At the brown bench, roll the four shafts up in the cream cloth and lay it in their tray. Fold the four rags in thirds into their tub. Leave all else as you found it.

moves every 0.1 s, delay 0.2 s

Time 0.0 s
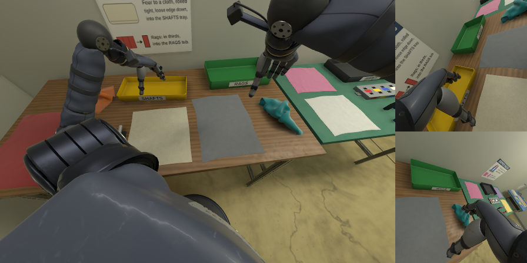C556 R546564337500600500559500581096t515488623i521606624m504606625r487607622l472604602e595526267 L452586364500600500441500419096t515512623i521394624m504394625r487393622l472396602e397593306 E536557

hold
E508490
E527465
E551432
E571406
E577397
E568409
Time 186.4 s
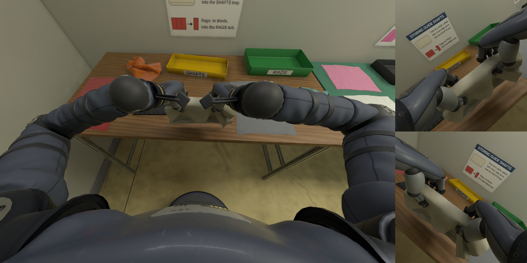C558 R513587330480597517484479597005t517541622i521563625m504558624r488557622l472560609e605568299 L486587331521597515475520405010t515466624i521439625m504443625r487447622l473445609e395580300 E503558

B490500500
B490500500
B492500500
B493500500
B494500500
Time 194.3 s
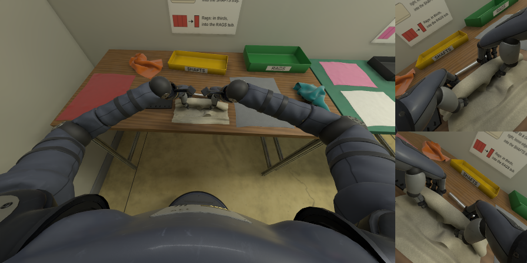C558 R514620364480598503484493599019t515530624i521565626m504563625r488563622l472566609e599579299 L487620365520598501475506403019t515471625i521436626m504437625r487438622l472435609e402588300 E503558

Ri500502499
hold
Rt500497500i499504500m500503500r500503500l501504500 Lt500503500i500497500m500497500r500497500l500497500
Ri499504500
Rt501495500i500507500m500505500r500505500l500506500 Lt499506500i500494499m500495500r500495500l500495500
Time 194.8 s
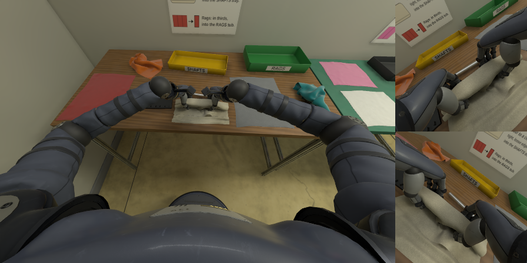C558 R514620364480598504484493598028t514524625i521567625m504567626r488567622l472568609e600579299 L487620365520598501475506403027t516474624i521432626m504433625r487433622l473431609e402588300 E503558

R500499500t501498500i500503500 Lt499503500i500496499l500496500
Rt501500500 Li500498500
Rt500502500i500499500 Lt500499500i500501500
R500500499t500500499i500501500m500503500r500503500l500502500 Lt500501500i500499500m500497500r500497500l500497500
Rt500499500 Li500499500
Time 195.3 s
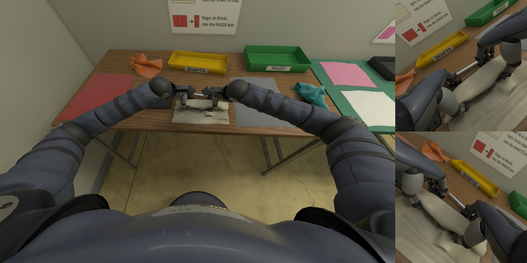C558 R514620364480598504484493598039t515519625i521574625m504572626r488573622l472575609e600579299 L487620365520598501475506403038t515480624i521426625m504428625r487427622l473425609e402588300 E503558

L500499500
hold
Rt500498500i500502500m500502500r500502500l500503500 Lt500503500i500498500m500498500r500498500l500498500
L500500499
R500499499 Li500498500l500498500
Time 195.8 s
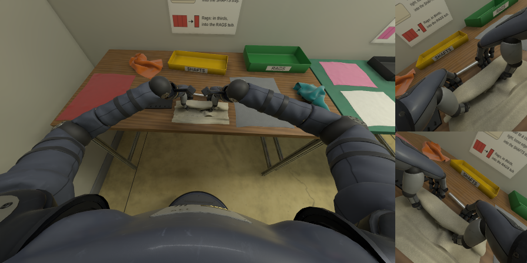C558 R514620364480598504484493598041t515519625i521575625m504575626r488576622l472577609e600579299 L487620365520598501475506403041t515481624i521425625m504425625r487425622l473423609e402588300 E503558

hold
Rt500497500i500503500m500503500r500503500l500503500 Lt500502500i500497500m500497500r500497500l500497500
hold
Rt500498500
L500499500
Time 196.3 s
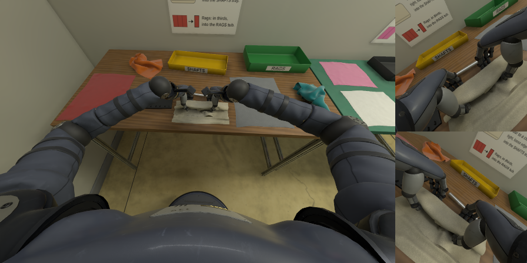C558 R514620363480598504484493598048t515515625i521578625m504578626r488579622l472581609e600579299 L487620365520598501475506403048t515484624i521422625m504422626r487422622l472419609e402588300 E503558

R500499500t500497500i500503500m500503500r500503500l501503500 Lt501504500i500497500m500497500r500497500l500497500
R500498499 L500498499
R500497499t500494500i500505500m500505500r500505500l500505500 L500497498t500506500i500495500m500495500r500494500l500495500
R500497499t500496500 L500496498t500504500i500496500
R500496499t500496500i500504500m500504500r500504500l500501501 L500496499t500504500i500496500m500496500r500496500l501499500
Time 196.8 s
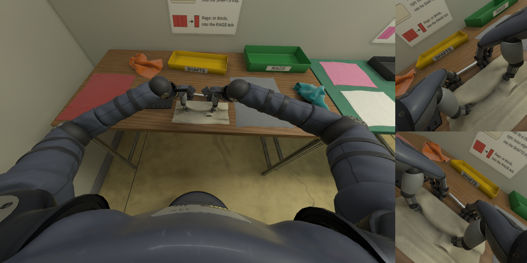C558 R514619363480598504484493598055t515512625i521582625m504582626r488582622l473585609e600578299 L487619365520598501475506403055t515488624i521418625m504418625r487418622l472415609e402588300 E503558

R500494498 L500494499l500498500
R500493498t500497500i500503500m500503500r500503500l501500500 L499493499t500503500i500497500m500497500r500498500l500499500
R500492499l500503499 L500492499l500498500
R500492499t500497500i500503500m500503500r500503500l500504499 L500492499t500503500i500497500m500497500r501497500l500497499
R500492499 L500492499
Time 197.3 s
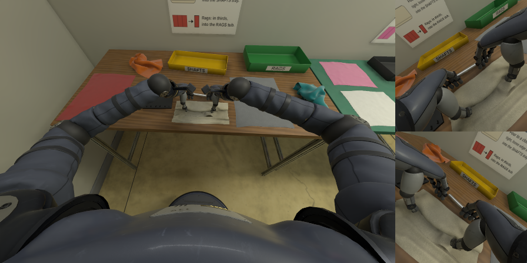C558 R514617363480598503484493599066t515507625i521587626m504587626r487588622l473587610e600577299 L487617364520598501475506403066t515493624i521413625m504413625r487413622l472411609e402587301 E503558

R501490498i500501500 L498490498
R503486497e504490501 L497486497
R504483496 L496483496
R505482495 L495483496
R504487496 L496487497
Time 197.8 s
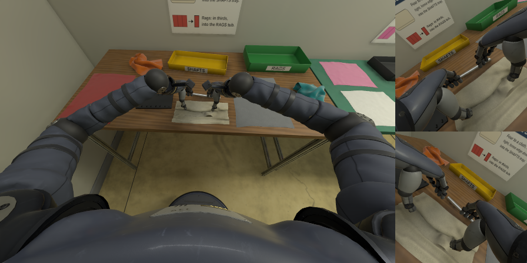C558 R515611362480598504484493599070t515504625i521589626m504589626r487590622l472591609e602574299 L486611363521598501475506403070t515496624i521411625m504411625r488410622l472408608e400584302 E503558

R502494498 L497493499
R500498500
L500500500
hold
R499501504500502499500t500501500r500496500l500497501 L494498496502499501500
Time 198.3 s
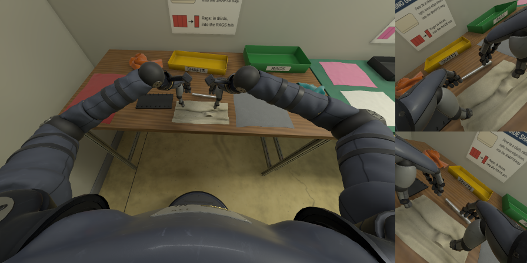C558 R516606360480598504484493598070t515504625i521589626m504589626r487590622l472591609e603572299 L485606362520598501475506403070t515496624i521411625m504411625r488410622l472408608e399583302 E503558

R498501513500505496500t501507500i500497500m500498499 L482494491506496504500
R497501519499507494500t500502500m500497500r500498500 L472491488509493506500
R496501521499508493500t500504500i500496500m500495500r500496500l500497500 L469490487510492507500
R496503521500508493500t500503500i500490500m500489500r500496500l500491500 L470490486509492507500
R495504521501508494500t500509500m500495500r500495500 L470491484509492508500
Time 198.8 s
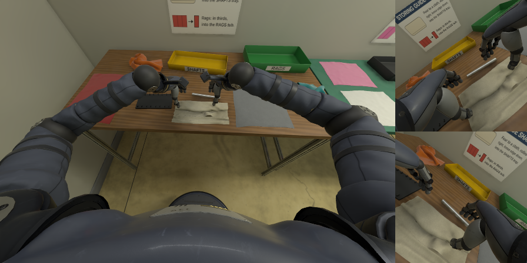C558 R516607366486599504491495599064t515508625i521587626m504587625r487586622l472588610e596571304 L476604359514598512481514403070t515496624i521411625m504411625r488410622l472408608e392582297 E503558

R494506521500509494500t500511500i500489500m500490500r500489500l500491499 L468492483510493506500t500505500i500495500m500495500r500495500l500496498
R491508520500511495500t500509500i500495500m500495500r500495500l500497500 L466492481512494502500e470491470
R489511519500512496500t500510500i500494500m500489500r500489499l500496500 L467492480513495500500t500507500i500493500m500493500r500493500l500494497e468487466
R488513516500511496500t500503500i500494500m500494500r500494499l500495500 L470493480513496499500t500507500i500494500m500494500r500494500e471489463
R491513512500509497500t500504500m500495500r500494500l500496500 L477495484510497499500t500505500l499494497e479491469
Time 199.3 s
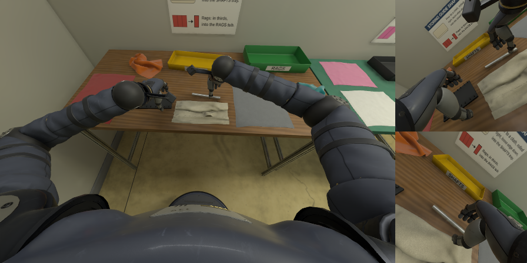C558 R513610377497600505508496600040t515520625i521574626m504575626r487576622l472577609e581570311 L459599350503595532492533406079t515500624i521406625m503406626r488406622l473408608e378577283 E503558

R495513508t500505499i500496499m500498499l500497500 L485497490505498500500l499494498
R498513505t501513497i500494498m500496499 L493498495
R500512502t500501500i501500500m500499500e498502500 L498499499500500500500
R500510500i500502501l500499500
R500507500m500502500
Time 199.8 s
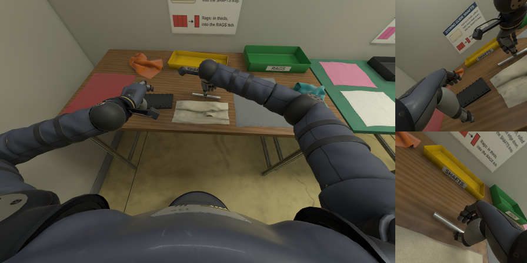C558 R509617383501600504518495598020t516531623i521565624m504567625r487569622l472572609e573572313 L450596345502590544496544410090t515506624i521401625m503401626r488401622l472401605e372574274 E503558

R500506500m500501500
R500505500
R500504500
hold
hold
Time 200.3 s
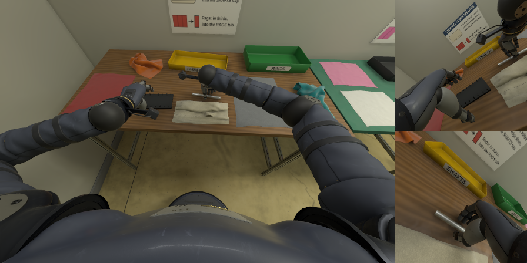C558 R509621383501600505518495598028t515526625i521568626m504568625r487569622l472571609e573573312 L450596345502590544496544410090t515506624i521401625m503401626r488400622l472400605e372574273 E503558

hold
R501501499
R501502499
R500503500
R500503500t500503500i500496500m500496500r500496500l500496500
Rt501508498i500495499m500498499
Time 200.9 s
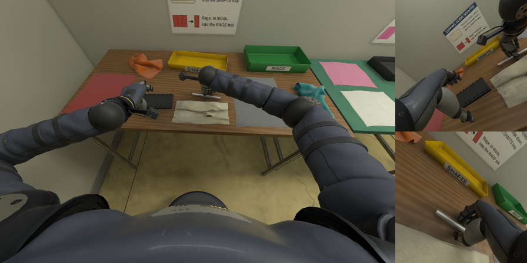C558 R509621383501600505518495598028t515526624i521568626m504568625r487569622l472571609e573574312 L450596345502590544496544410090t515506624i521401625m503401626r488400622l472400605e372574274 E503558

Rt502519494i500490497m500496498
Rt503529489i500486495m500494497
Rt502522492m500494499r500496500l500496500 L500500500
Rt502514495m500496499
Rt502517493i499486495m501495498r500495498
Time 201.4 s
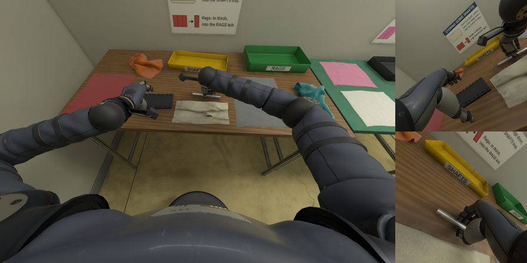C558 R509622382501600505518495598011t516538621i521563624m504564624r487565622l472567609e573574312 L450596345502590544496544410090t515506624i521401625m503401626r488400622l472400605e372574273 E503558

Rt503520491i499485495m501494498r500494498
Rt503522490i499484494m500493498l500498500
Rt503523490m500493498r501496499
hold
hold
hold
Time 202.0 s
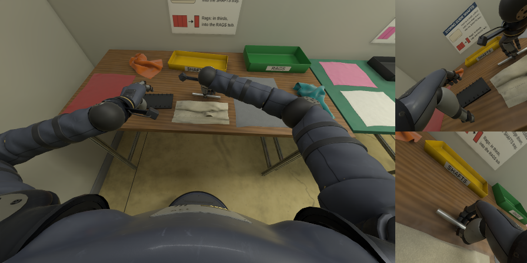C558 R509622383501600505518495598010t516537622i521562624m504563624r487563622l472562609e573574312 L450596345502590544496544410090t515506624i521401625m503401626r488400622l472400605e372574274 E503558

hold
R500499500
R500496500
R501492500
R501489500
R502487499
R504485498
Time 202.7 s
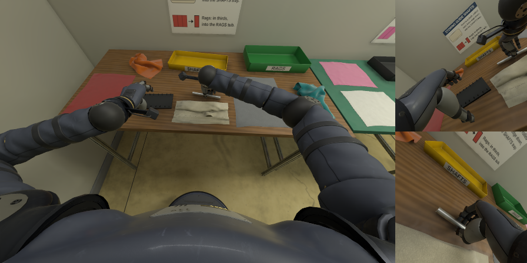C558 R510620382501600505518495598010t516538622i521562624m504562624r488562621l472561609e574573312 L450596345502590544496544410090t515506624i521401625m503401626r488400622l472400605e372574273 E503558

R509483498
R514483497
R521484495500499500500
R528487493500497500500e529492492
R534489492500496500500e535493488
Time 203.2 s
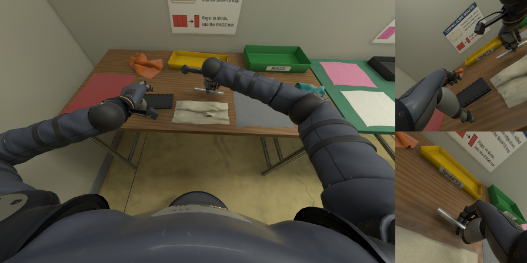C558 R513613382501600505518495598010t516537622i521562624m504562624r488562621l472561609e578570312 L450596345502590544496544410090t515506624i521401625m503401626r488400622l472400605e372574273 E503558

R538490491500496500500e537494485
R539490491500496500500e537493483
R539490491500497500500
R539490490499497500500
R539491490499496500500
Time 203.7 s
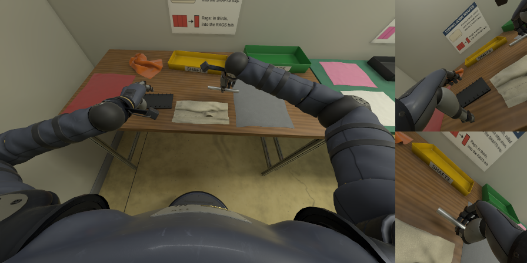C558 R533606377501600506511494599010t516538622i521562624m504562624r488561621l472561609e599566303 L450596345502590544496544410090t515506624i521401625m503401626r488400622l472400605e372574273 E503558

R540491491500496500500
R537491492500497500500
R523494494500498500500
Rt501524490i499482494m500492497r500498500l500499500
R500499500
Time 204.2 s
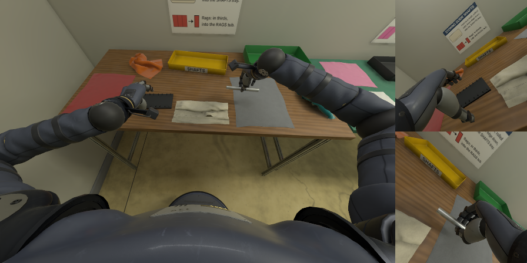C558 R553601373500600505505495600010t516538622i521562624m504562624r488561621l472561609e613564292 L450596345502590544496544410090t515506624i521401625m503401626r488400622l472400605e371574274 E503558

hold
hold
hold
R500500500 Lt505497501i500497499m501499500
Lt533478500i501490497m501491499r499496499
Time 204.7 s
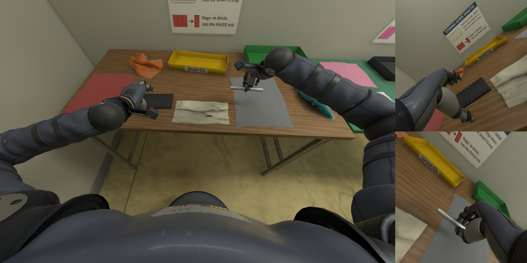C558 R554601372500600505505495600010t516537623i521562625m504562624r488561622l472561609e614564292 L450596345502590544496544410090t515506624i521401625m503401626r488400622l472400605e372574273 E503558

Lt555450488i503471486m500475496r498488497l497495497
Lt552425468i505464477m500462488r496468487l494489493
Lt516417454i504469476m500458479r496463480l491484488
Lt485436461m500476486r497472481l492485487
Lm500488490
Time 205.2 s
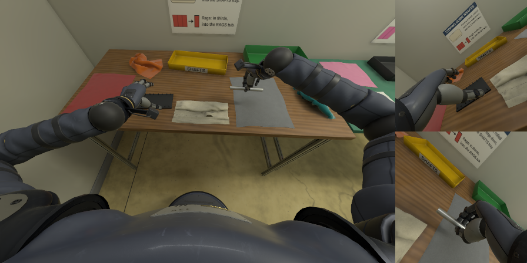C558 R554601372500600505505495600010t516537623i521562625m504562624r488561622l472561609e614564292 L450596345502590544496544410063t578446605i525368608m504368618r485377615l468393600e372574273 E503558

Lm500495494r499494494l497495494
Lt494496498l498496495
R501500499500498500500 L507504499
R501501498500495500500 L520512499501500500500
R502502497500492500500 L530518498l500499499
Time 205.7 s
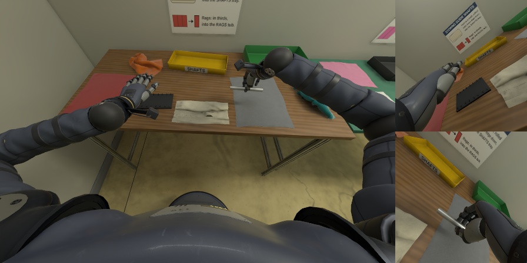C558 R554601372500600505505495600010t516537623i521562625m504562624r488561622l472561609e614564292 L450596345502590544496544410029t556396575i526357597m504347602r482355597l460379587e372575274 E503558

R503503497500491500500 L533519498501500500500t501500500
R503503497500491500500 L533519498
R502503496500491500500 L532519497501500500500e528524517
R502502496500491500500 L532519497502500500500t499500500
R502502496500491501500t500524489 L532519498t498499500
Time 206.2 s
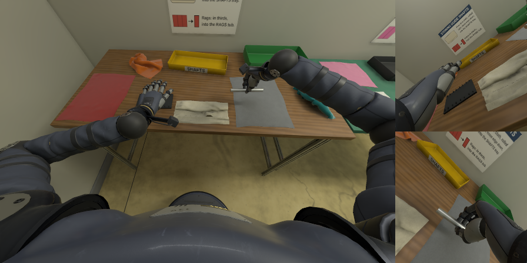C558 R555603371500600505490495599010t516537623i521562625m504562624r488561622l472561609e617564288 L466606344502589545496545411030t557397574i526357597m504347602r482355597l460377585e386590284 E503558

R503503497500491501500 L533521497
R503503497500490500500 L534522497501500500500t500499500
R502503496500489500500 L535523497t499500500e532520508
R503504496500488500500 L535524497t501500500e532517507
R503504496500488500500 L535524497501500500500e532517504
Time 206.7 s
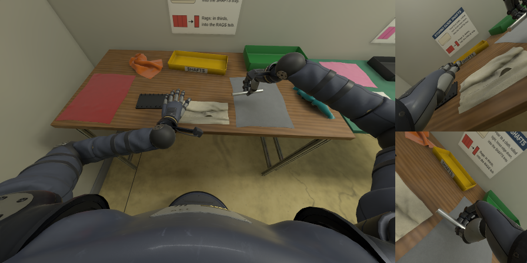C558 R556604369498600505472495596010t516537623i521562625m504562624r488561622l472561609e620564285 L483617343502588547496547412029t556396574i526357597m504347602r482355597l460377585e403602290 E503558

R503504496500488500500 L535524497t499500500e532518501
R502502496500491500500 L527519498t500501500e525513500
L513509499t499500500e511506500
hold
hold
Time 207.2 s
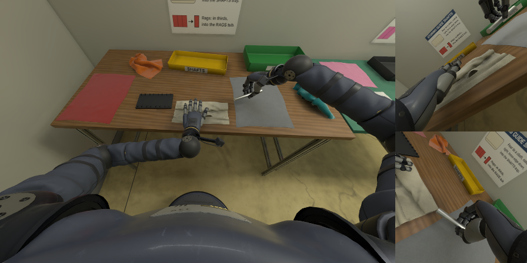C558 R557606367498600505455495589010t516537623i521562625m504562624r488561622l472561609e622564282 L500628342502588548496548412029t556396574i526357597m504347602r482355597l460377585e417609291 E503558

hold
R500500500
hold
R500501500
hold
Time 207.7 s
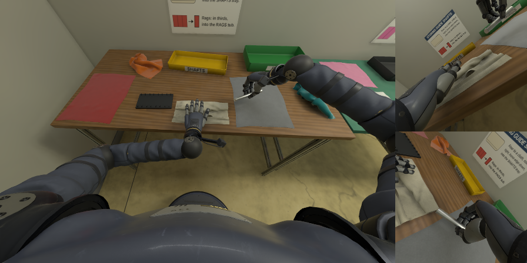C558 R557606367498600505455495589010t516537623i521562625m504562624r488561622l472561609e622564282 L500628342502588548496548412029t555396574i526357597m504347602r482355597l460377585e417609291 E503558

hold
hold
Ri499482493m501491496 L500505499
L500510498
L500513498
L500512498
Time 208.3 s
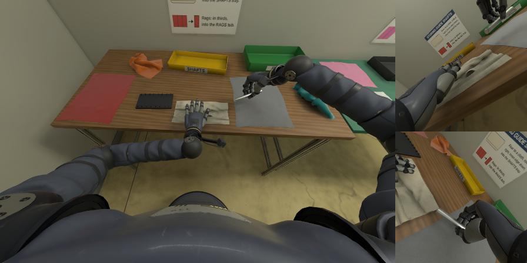C558 R557607367498600505455495589010t516537623i520562625m504562624r488561622l472561609e622565282 L500630342502588548496548412029t555396574i526357597m504347602r482355597l460377585e417610290 E503558

L500509499
L499506500
L499505500
L500504500
hold
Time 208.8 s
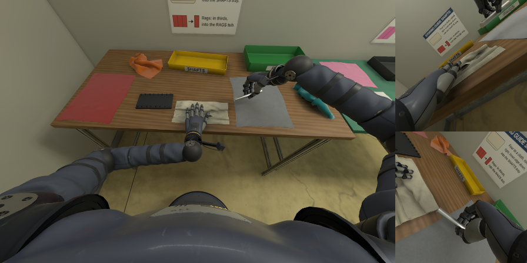C558 R557607367498600505455495589010t515537623i520562625m504562624r488561622l472561609e622565282 L500634341502588548496548412029t555396574i526357597m504347602r482355597l460377585e417611288 E503558

hold
L500500500
hold
L500500501
L500500504
L500500507
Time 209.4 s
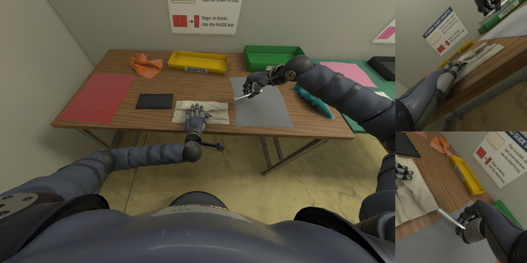C558 R557607367498600505455495589010t515537623i520562625m504562624r488561622l472561609e622565282 L500636341502588548496548412029t555396574i526357597m504347602r482355597l460377585e417611288 E503558

L500500508
L500500508e500496506
Re501496500 L501500509
L501500509
L501499508
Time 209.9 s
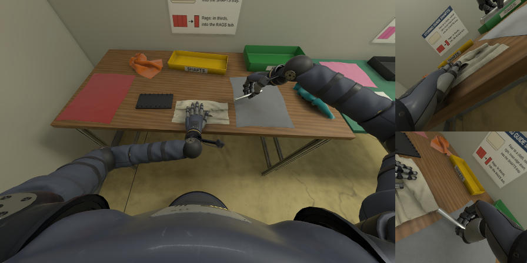C558 R557606367498600505455495589010t515537623i520562625m504562624r488561622l472561609e622564283 L500636346502588548496548412029t555396574i526357597m504347602r482355597l460377585e417610290 E503558

L500500508
L500500509
L500500509
L500500509
Rr499499500 L500500508
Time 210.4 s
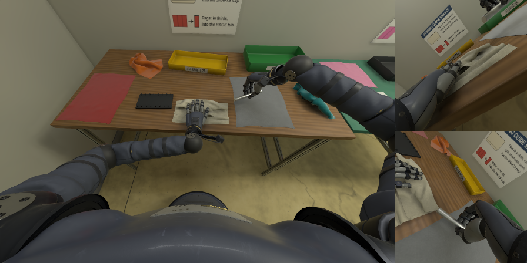C558 R557606367498600505455495589010t515537623i520562625m504562624r488561622l472561609e622563283 L500636350502588548496548412029t555396574i526357597m504347602r482355597l460377585e418609292 E503558

L500500508
L500500509
L500500509
L501500507
L501500504
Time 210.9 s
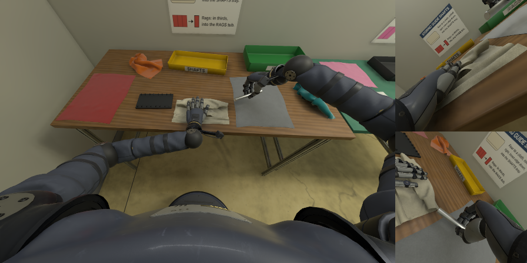C558 R557606367498600505455495589010t515537623i520562625m504562624r487561622l472561609e622563283 L500636355502588548496548412029t555396574i526357597m504347602r482355597l460377585e419608293 E503558

L500499502
Lt501500500
hold
hold
hold
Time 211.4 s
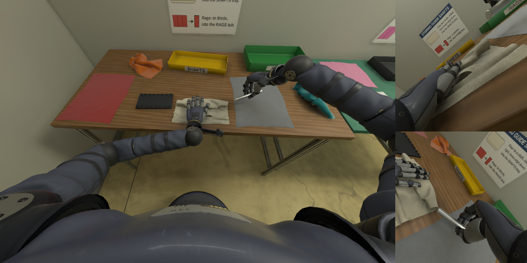C558 R557606367498600505455495589010t515537623i520562625m504562624r487561622l472561609e622563283 L501636356502588548496548412029t556396574i526357597m504347602r482355597l460377585e419608293 E503558

hold
hold
hold
L500498499
L500495499
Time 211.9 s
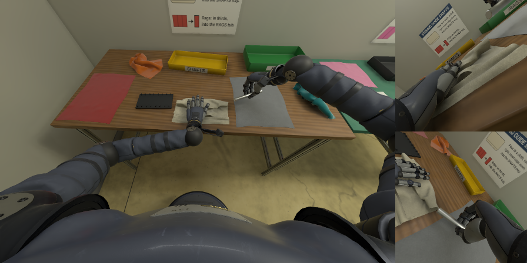C558 R557606367498600505455495589010t515537623i520562625m504562624r487561622l472561609e622563283 L501635356502588548496548412029t556396574i526357597m504347602r482355597l460377585e419608293 E503558

L500493500
L500494499e498496503
L499496489e496499500
L498498478e495503494
L498500472e495506491
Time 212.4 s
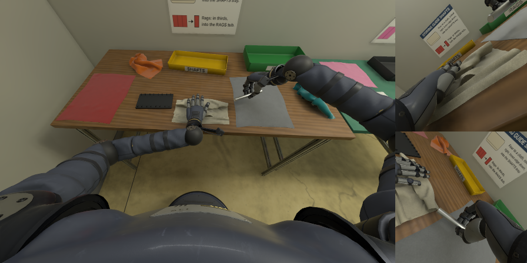C558 R557607367498600505455495589010t515537623i520562625m504562624r487561622l472561609e622563282 L500633355502588548496548412029t556396574i526357597m504347602r482355597l460377585e418607294 E503558

L499500473
L499502482500500500500
L500504493
L500506498
L500505498
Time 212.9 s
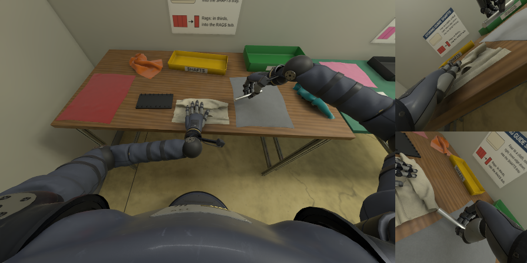C558 R557607367498600505455495589010t515537623i520562625m504562624r487561622l472561609e622564283 L500634344502588548496548413029t556396574i526357597m504347602r482355597l460377585e417610290 E503558

L500503499
L500503501
L500503502
L500503501
hold
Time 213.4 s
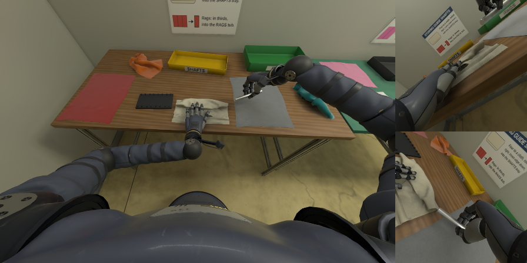C558 R557607367498600505455495589010t515537623i520562625m504562624r487561622l472561609e622564283 L500636344502588548496548412029t556396574i526357597m504347602r482355597l460377585e417610289 E503558

hold
hold
L500500501
L500500504
L500500507
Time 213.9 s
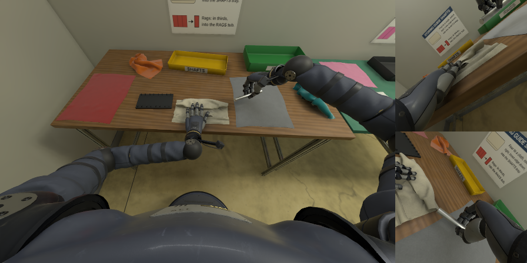C558 R557607367498600505455495589010t515537623i520562625m504562624r487561622l472561609e622564283 L500636344502588548496548413030t556396574i527356596m504347601r482355597l460377585e417611289 E503558

L500500509
L501501510
L501501509
Rt500524489i501481492 L500500509i501501501
L500500509
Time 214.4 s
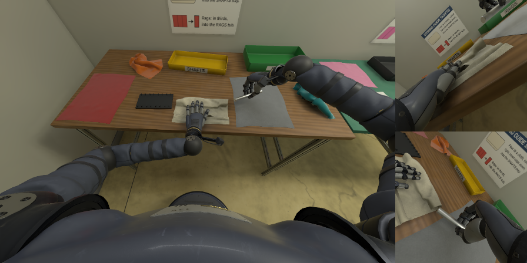C558 R557607367498600505455495589010t515537623i520562625m504562624r487561622l472561609e622564283 L500636349502588548496548413030t556396574i527356596m504346601r482355597l460377585e418610290 E503558

L500500509m501500502e500496506
Ri498483494r501498500 L501500509i499500500
L500500509m500500501
L500500509
Ri499483493r500496499 L500501509i500501501m500500499
